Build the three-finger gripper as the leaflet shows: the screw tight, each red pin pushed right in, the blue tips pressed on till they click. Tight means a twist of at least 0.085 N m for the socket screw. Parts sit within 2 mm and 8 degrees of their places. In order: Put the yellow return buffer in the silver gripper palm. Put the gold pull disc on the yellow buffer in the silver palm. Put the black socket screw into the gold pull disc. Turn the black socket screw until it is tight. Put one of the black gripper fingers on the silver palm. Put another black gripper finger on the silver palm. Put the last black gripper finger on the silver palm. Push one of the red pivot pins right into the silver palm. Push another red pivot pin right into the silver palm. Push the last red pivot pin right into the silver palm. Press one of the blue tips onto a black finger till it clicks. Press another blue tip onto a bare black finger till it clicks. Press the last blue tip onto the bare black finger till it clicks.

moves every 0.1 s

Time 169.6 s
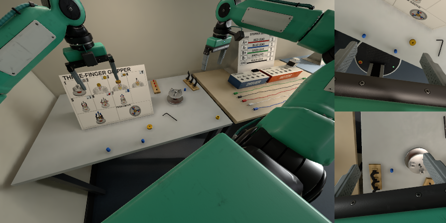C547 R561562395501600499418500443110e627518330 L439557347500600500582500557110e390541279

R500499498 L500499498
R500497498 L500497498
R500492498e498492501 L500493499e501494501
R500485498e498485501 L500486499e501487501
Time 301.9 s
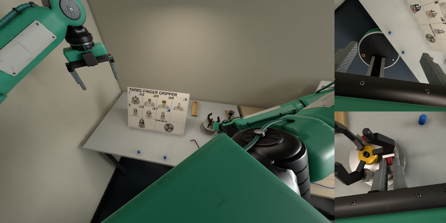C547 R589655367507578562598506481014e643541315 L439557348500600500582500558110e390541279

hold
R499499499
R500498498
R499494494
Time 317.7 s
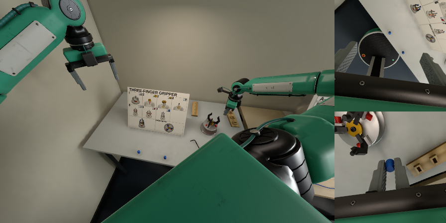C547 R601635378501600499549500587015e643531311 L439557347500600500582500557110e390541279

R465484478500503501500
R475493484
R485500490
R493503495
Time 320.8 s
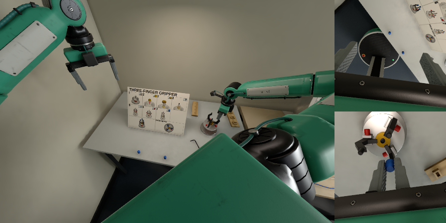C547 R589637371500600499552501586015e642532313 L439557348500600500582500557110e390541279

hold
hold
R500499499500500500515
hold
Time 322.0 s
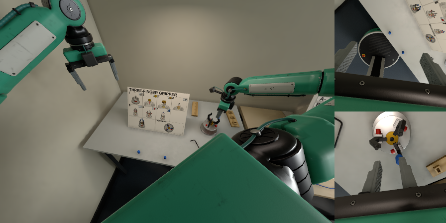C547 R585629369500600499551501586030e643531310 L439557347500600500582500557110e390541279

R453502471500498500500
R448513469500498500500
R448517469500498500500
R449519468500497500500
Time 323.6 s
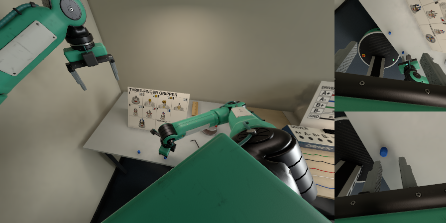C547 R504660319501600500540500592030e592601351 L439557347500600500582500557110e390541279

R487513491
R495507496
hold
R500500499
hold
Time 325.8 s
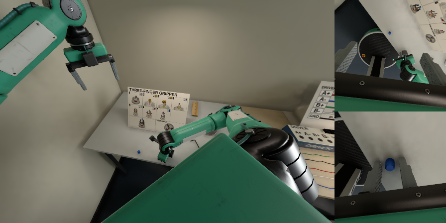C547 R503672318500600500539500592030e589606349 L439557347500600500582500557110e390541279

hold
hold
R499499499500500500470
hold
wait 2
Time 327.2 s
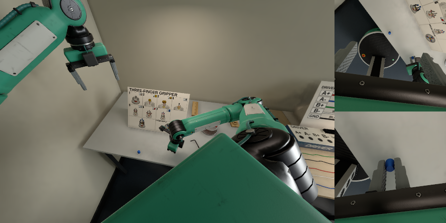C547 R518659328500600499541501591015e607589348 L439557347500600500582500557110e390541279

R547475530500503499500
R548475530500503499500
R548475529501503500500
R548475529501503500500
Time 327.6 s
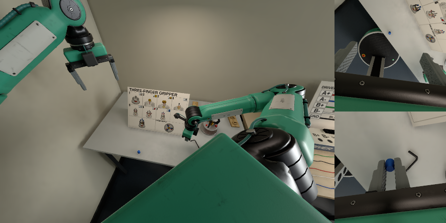C547 R538649341500600499545500589015e626566339 L439557347500600500582500558110e390541279

R548475529500503500500
R547475530500503499500
R547476530500503499500
R548476530e517466468
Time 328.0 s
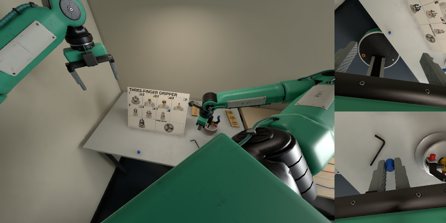C547 R555640352501600499549500587015e637545326 L439557347500600500582500557110e390541279

R546478528500502500500
R541482525
R533489520500501499500
R522497513
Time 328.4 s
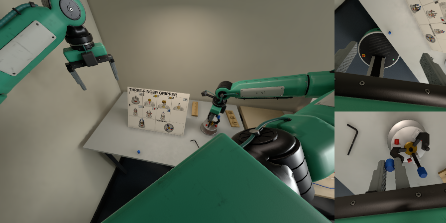C547 R575631365500600499551501586015e641535316 L439557347500600500582500557110e390541279

R511501507
R504502502
hold
hold
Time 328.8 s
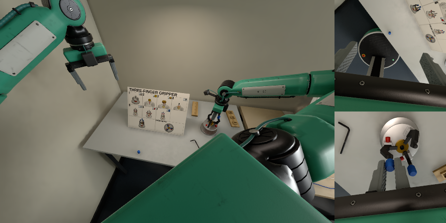C547 R578632367501600499551501586015e642534315 L439557347500600500582500557110e390541279

hold
hold
R499501498
R499503498
R499504498
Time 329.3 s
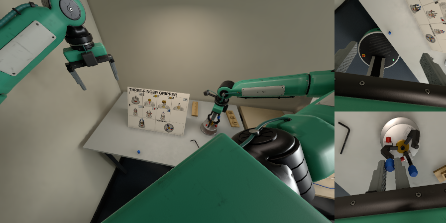C547 R578633367501600499551501586015e641535316 L439557347500600500582500558110e390541279

R500503499
R500502499
R500502499
R500502498
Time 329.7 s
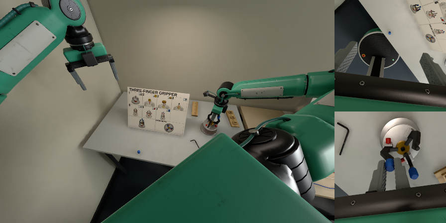C547 R578635367501600499551500586015e641535316 L439557347500600500582500557110e390541279

hold
hold
hold
R499503499
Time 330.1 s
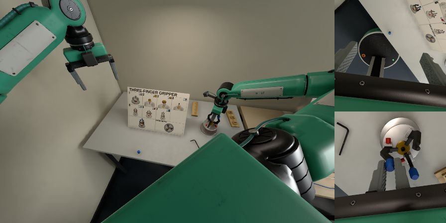C547 R578635367501600499551500586015e641535316 L439557347500600500582500557110e390541279

R499507499
R500509498
R500509498
R500508498
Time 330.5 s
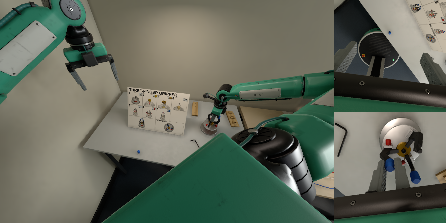C547 R578638367501600499551500586015e641536318 L439557347500600500582500557110e390541279

R500506498
R500506498500500500500
hold
R500503498
R500500498
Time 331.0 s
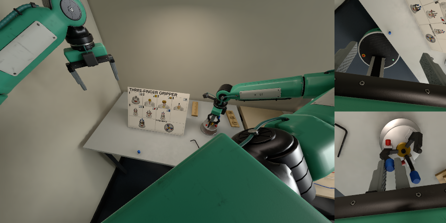C547 R578638367501600500551500586015e641536318 L439557348500600500582500558110e390541279

hold
hold
hold
R499500498500500500515
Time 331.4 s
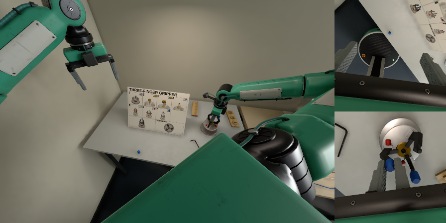C547 R578637367501600499551500586015e641536317 L439557347500600500582500557110e390541279

hold
R500499499
hold
R500493499
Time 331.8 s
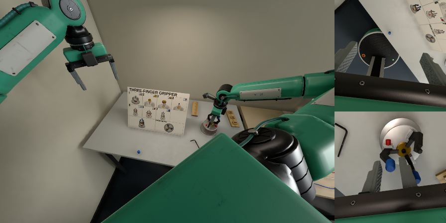C547 R578638366501600499551500586030e641536317 L439557347500600500582500557110e390541279

R500484499
R493476496
R481473492
R465480487500499500500
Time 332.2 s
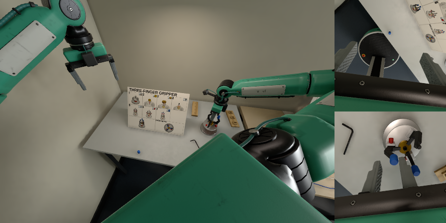C547 R574630366501600499551500586030e641534316 L439557347500600500582500557110e390541279

R450493482
R441506479500498500500
R439514479500498500500
R439517479500498501500
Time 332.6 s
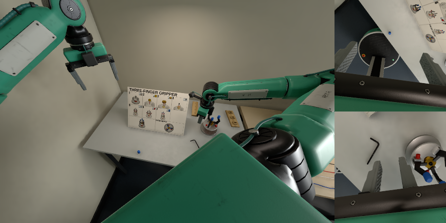C547 R552631358501600499549500587030e635548329 L439557347500600500582500558110e390541279

R439517478500498501500
R439517478500498501500e456556541
R439517478501498500500e450554539
R439516479501497500500
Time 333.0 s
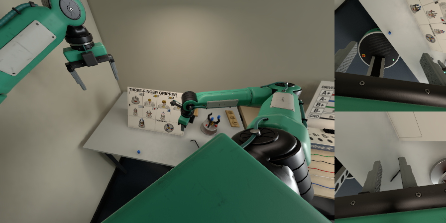C547 R527638349501600500547500588030e618571346 L439557347500600500582500557110e390541279

R439517479
R440517479500498501500
R440517478500497501500
R440517478
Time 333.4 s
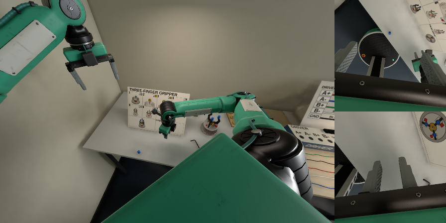C547 R502646341500600500543500590030e593591355 L439557347500600500582500557110e390541279

R439517479500498500500
R440517479500498500500
R440518479501498501500
R444519480
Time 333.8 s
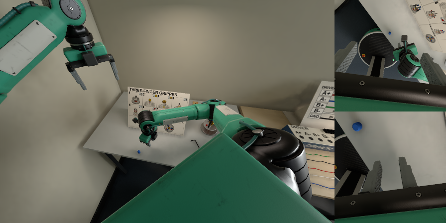C547 R477654332500600500540500591030e566604357 L439557347500600500582500557110e391541279

R451519482500499501500
R463517487
R477514492
R489509496
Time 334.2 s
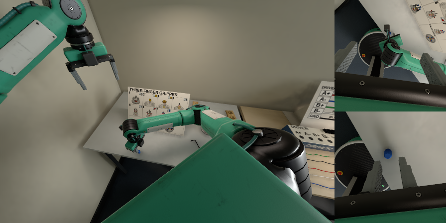C547 R461661327500600500540500592030e550610354 L439557347500600500582500557110e391541279

R496504498
R500502499
hold
hold
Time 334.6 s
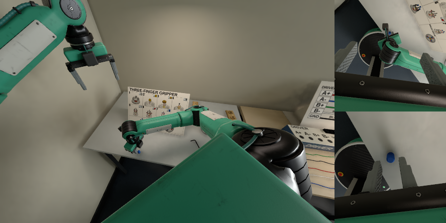C547 R460663327500600500540500592030e549611353 L439557347500600500582500557110e391541279

hold
R501506498
R503514498
R503519498500500499500
R502518499
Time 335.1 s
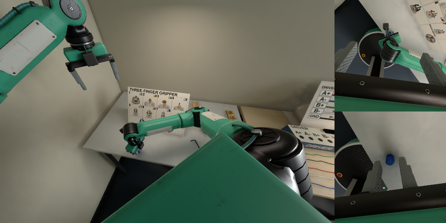C547 R461667326500600500540500592030e550613352 L439557347500600500582500557110e391541279

R500513499
R500507499
hold
hold
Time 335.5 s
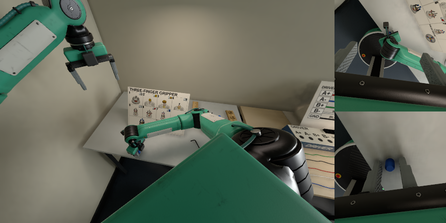C547 R461672326501600500540500592030e550614351 L439557347500600500582500557110e391541279

hold
R500499499500500500470
hold
hold
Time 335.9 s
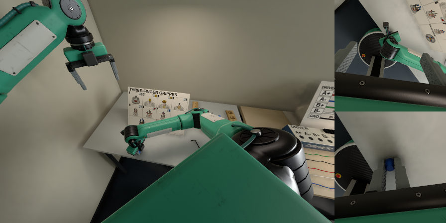C547 R461672326500600500540500592015e550614351 L439557347500600500582500557110e391541279

hold
R500498499
R500495499
R507489502
R520481508
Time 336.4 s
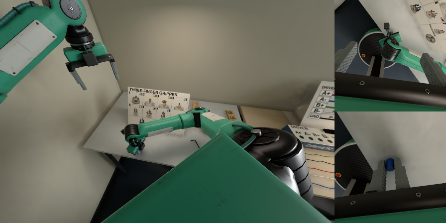C547 R462670327500600500540500592015e551613352 L439557347500600500582500557110e391541279

R534477514
R546477518500501500500
R552479521
R555481522500502500500
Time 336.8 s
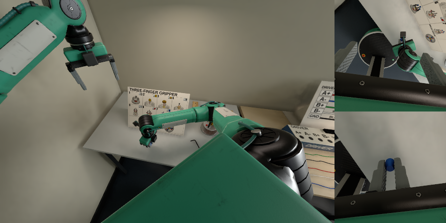C547 R481660335500600500541500591015e569606355 L439557347500600500582500557110e391541279

R555482523500502499500
R554482523500502499500
R553482522500502499500
R554482522e554462491
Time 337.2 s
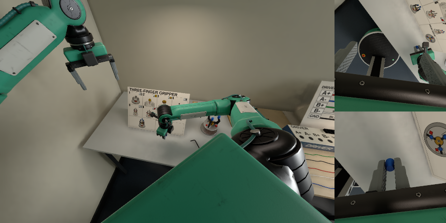C547 R504652345500600500544500590015e593593354 L439557347500600500582500558110e390541279

R554482523500502500500e553459487
R554482523500502500500e551458483
R554482522500502500500
R554482522500502499500
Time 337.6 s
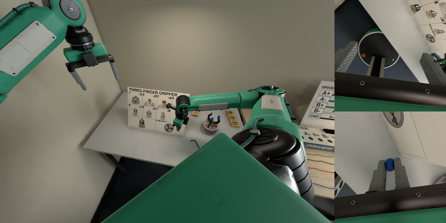C547 R526645355500600500546501589015e615576347 L439557347500600500582500557110e390541279

R554482522500502499500
R554482522500502500500
R555482523500502500500
R554482523500502499500
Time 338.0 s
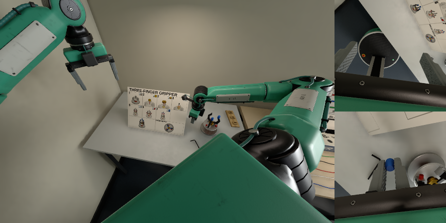C547 R549638366500600499549501587015e630557336 L439557347500600500582500557110e390541279

R554482522500502499500
R554482522
R552485521501501500500
R547489519501501500500e510481479
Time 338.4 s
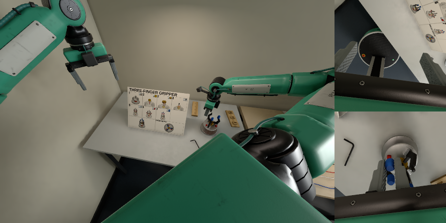C547 R571632375500600499550500586015e638542324 L439557347500600500582500558110e390541279

R537495515
R524499510
R512502505
R504502501
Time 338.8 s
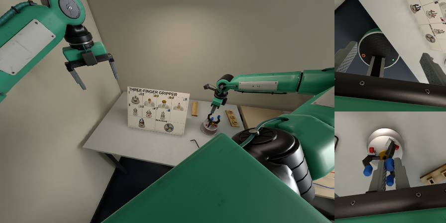C547 R580631379500600499551500586015e640538319 L439556347500600500582500557110e390540279

hold
R500499498
hold
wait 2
R499501498
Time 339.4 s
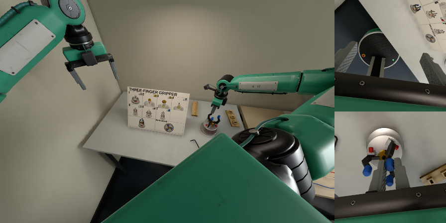C547 R580632379500600500551500586015e640538319 L439556347500600500582500557110e390541279

R499503497
R500504497
R500503498
R500503499
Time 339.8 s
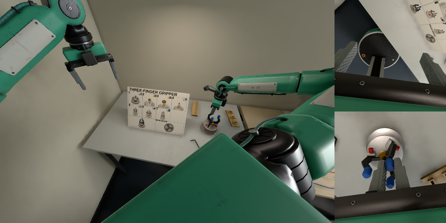C547 R580634379500600500551500586015e640538320 L439556347500600500582500557110e390541279

R500502499
R500501498
hold
hold
hold
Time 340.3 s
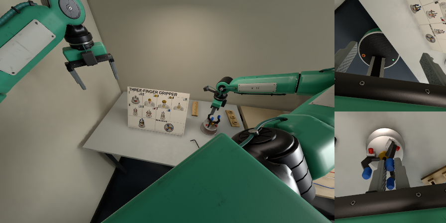C547 R580634379500600500551500586015e640539320 L439556347500600500582500557110e390541279

R499504499
R499508499
R500509498
R500509499
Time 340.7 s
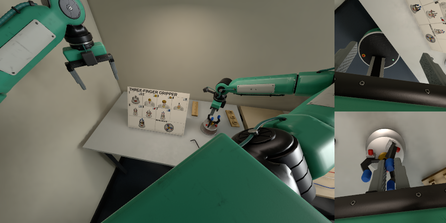C547 R580636379500600500551500586015e640539321 L439556347500600500582500557110e390541279

R500509499
R500507499
hold
hold
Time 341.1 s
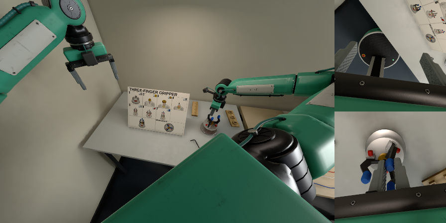C547 R580637380500600500551500586015e640540322 L439557348500600500582500558110e390541280

R501504499
R501501499
R500500498
R500500498
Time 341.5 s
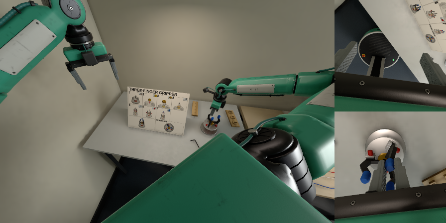C547 R580637379500600500551500586015e639539321 L439557348500600500582500557110e390541279

hold
hold
R500500498500500500515
hold
